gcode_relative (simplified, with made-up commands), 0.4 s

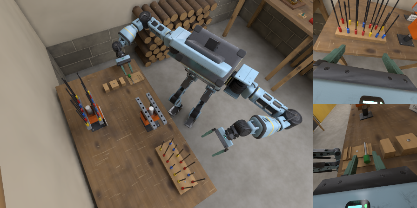R 388 -450 807, 32 83 -45, 93 -36 0, 43. L 514 312 894, 72 -38 -57, -47 -88 0, 110. Base. Camera 948 181 1876, -40 -25 -88, -63 78 7

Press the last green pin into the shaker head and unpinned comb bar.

T1 G91 G1 X2.4 Y6.7 Z-21.6 A-0.1 B-0.1 C0.5 S32.3
